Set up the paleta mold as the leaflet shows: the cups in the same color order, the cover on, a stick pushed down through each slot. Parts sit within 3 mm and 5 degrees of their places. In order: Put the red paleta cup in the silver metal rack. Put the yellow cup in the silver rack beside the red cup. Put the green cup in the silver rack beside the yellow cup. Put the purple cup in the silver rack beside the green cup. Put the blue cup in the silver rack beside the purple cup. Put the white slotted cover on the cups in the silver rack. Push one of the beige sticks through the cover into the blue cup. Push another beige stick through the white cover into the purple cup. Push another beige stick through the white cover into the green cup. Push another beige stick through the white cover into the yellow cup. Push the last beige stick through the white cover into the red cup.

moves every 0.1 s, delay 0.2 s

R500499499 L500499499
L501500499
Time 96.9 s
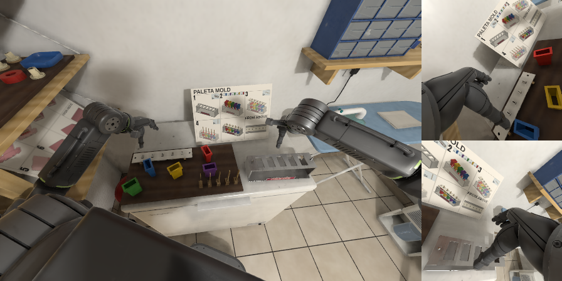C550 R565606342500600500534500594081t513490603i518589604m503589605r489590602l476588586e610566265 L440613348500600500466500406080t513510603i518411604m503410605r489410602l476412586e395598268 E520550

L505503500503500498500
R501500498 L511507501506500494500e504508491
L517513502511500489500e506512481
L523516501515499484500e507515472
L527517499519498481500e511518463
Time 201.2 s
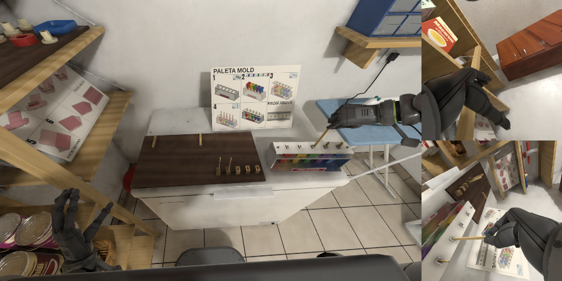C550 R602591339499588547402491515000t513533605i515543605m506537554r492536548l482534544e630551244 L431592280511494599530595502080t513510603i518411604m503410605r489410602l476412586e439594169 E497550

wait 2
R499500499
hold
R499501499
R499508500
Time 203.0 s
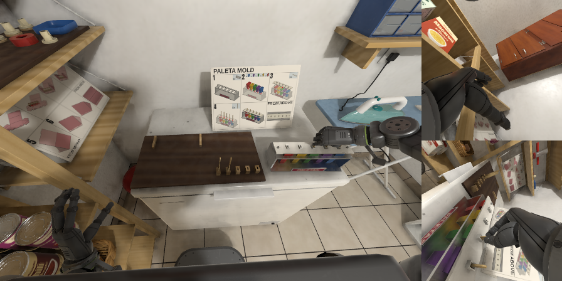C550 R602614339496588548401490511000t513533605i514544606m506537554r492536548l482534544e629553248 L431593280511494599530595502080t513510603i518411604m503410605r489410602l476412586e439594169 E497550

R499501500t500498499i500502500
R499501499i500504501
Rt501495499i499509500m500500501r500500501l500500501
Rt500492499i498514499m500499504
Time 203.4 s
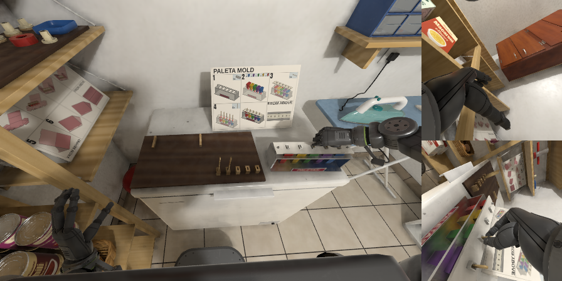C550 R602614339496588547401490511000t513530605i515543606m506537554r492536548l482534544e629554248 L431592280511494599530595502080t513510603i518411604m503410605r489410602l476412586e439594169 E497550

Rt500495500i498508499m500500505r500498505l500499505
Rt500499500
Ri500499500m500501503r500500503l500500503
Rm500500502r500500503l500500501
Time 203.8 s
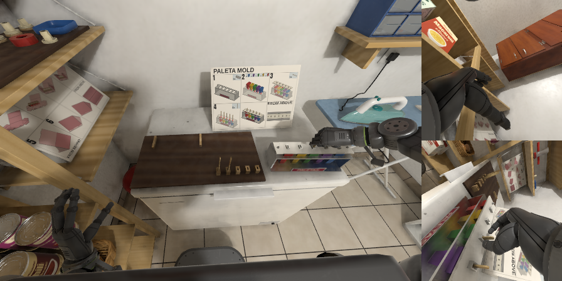C550 R602615338496588547401490511008t513525604i513554605m506537559r492534553l482534548e629554248 L431592280511494599530595502080t513510603i518411604m503410605r489410602l476412586e439594169 E497550

R499498500i500499500m500500502r500500502l500500501
R499490500l501499501
R497480499m500500502r500500501
R487475497
R474475495500499500500
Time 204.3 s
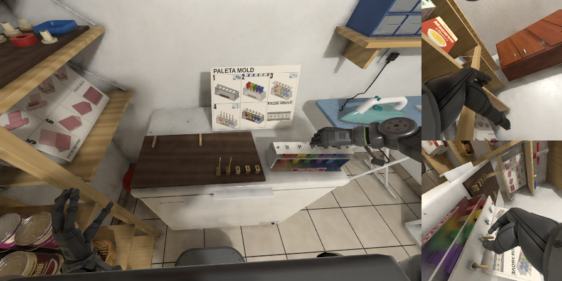C550 R602613339496588547401490511007t513525604i513553605m506537561r492534555l482533550e629553248 L431592280511494599530595502080t513510603i518411604m503410605r489410602l476412586e439594169 E497550

R456483492
R443490490
R433497488500499501500
R430499487
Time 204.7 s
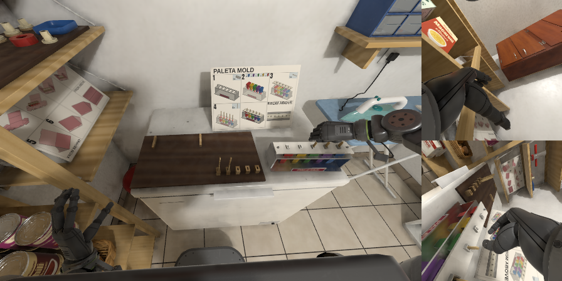C550 R592606337496588547401491510007t513525604i513553605m506537562r492534555l482533550e629552246 L431592280511494599530595502080t513510603i518411604m503410605r489410602l476412586e439594169 E497550

R429501487500499502500
R429501486
R428502486500498502500
R428501486
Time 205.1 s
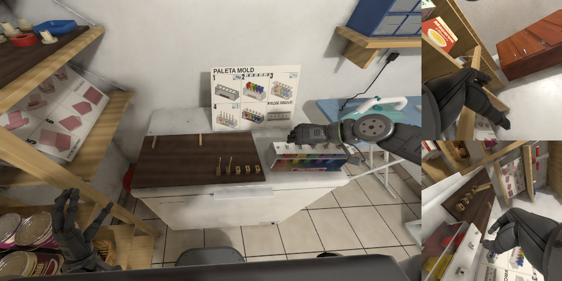C550 R569606333496588547401490510007t513525604i513553605m506537562r492534555l482533550e629553250 L431592280511494599530595502080t513510603i518411604m503410605r489410602l476412586e439594169 E497550

R429502487e488508541
R429502487500499501500
R431501487500499501500
R434501487
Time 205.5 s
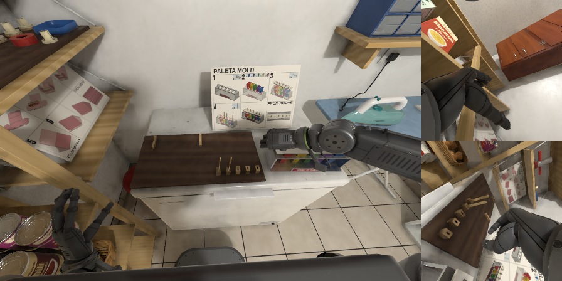C550 R542607328494588547401489508007t513525604i513553605m506537562r492534555l482533550e625557264 L431593280511494599530595502080t513510603i518411604m503410605r489410602l476412586e439594169 E497550

R445501489
R458500492500500501500
R475500495
hold
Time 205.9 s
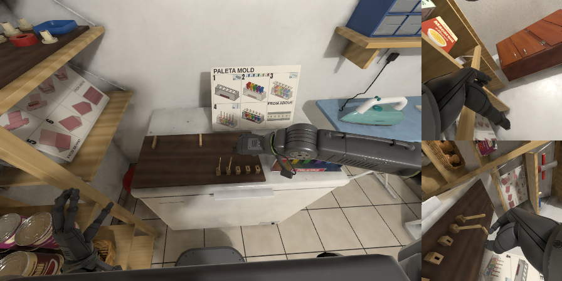C550 R523607325493588547401489507007t513525604i513553605m506537562r492534555l482533550e617562279 L431593280511495599530595502080t513510603i518411604m503410605r489410602l476412586e439594169 E497550

hold
hold
hold
hold
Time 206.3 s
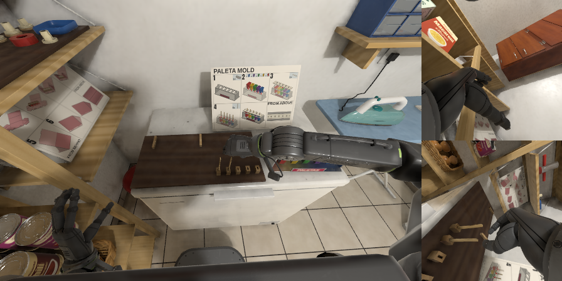C550 R519607324493588547401488507007t513525604i513553605m506537562r492534555l482533550e615563281 L431593280511494599530595502080t513510603i518411604m503410605r489410602l476412586e439594169 E497550

R502508500500502500500
R504515500501503500500
R504521500
R502521499t499502500i500497500
R500515499500501500500t500504500i501495500
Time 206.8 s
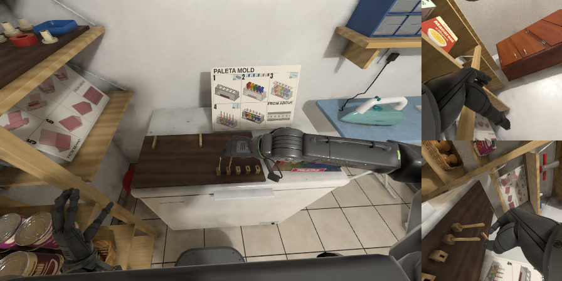C550 R520611324494588547401488509007t513525604i513553605m506537562r492534555l482533550e616566280 L431593280511494599530595502080t513510603i518411604m503410605r489410602l476412586e439594169 E497550

R499509499
Rt500504500i501495500
Rt500504500i500495500
Ri500495500
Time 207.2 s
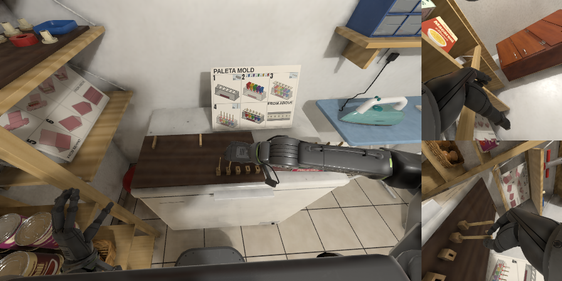C550 R520616324494588547401488510001t513529604i514549605m506537562r492534555l482533550e615568279 L431593280511495599530595502080t513510603i518411604m503410605r489410602l476412586e439594169 E497550

Rt500504500i501495499
Rt500504500
Rt500502499
Rt501506497i501493497m500500498r500500498l500500499
